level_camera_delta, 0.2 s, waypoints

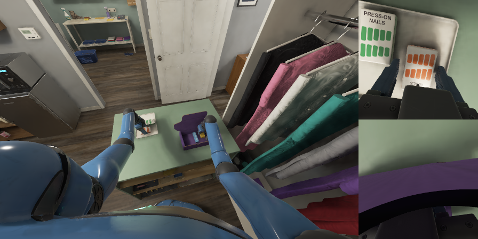R 177 793 525, -7 96 26, 97 0 24, 30. L -285 820 572, 27 96 7, 26 0 -97, 69. Base. Camera 1738, 0 77 64, 100 0 0

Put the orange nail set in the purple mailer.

R500521502501500500492 L501502499500500500476 B500500500
